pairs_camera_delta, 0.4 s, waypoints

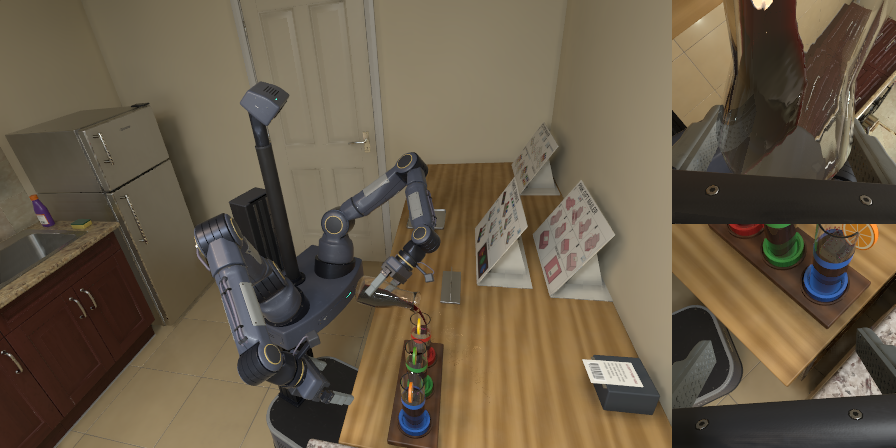R -6 369 917, 65 42 63, 53 35 -77, 110. L 122 212 1187, -66 75 7, -45 -32 -83, 87. Base. Camera 991, -13 -87 -48

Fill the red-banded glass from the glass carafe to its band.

R: position x=+0 y=+0 z=+0 | L: position x=-1 y=-1 z=-1 rotation rx=+0.1 ry=-0.3 rz=+0.4 grip=-10 | base forward=+0 left=+0 turn_left=+0.0
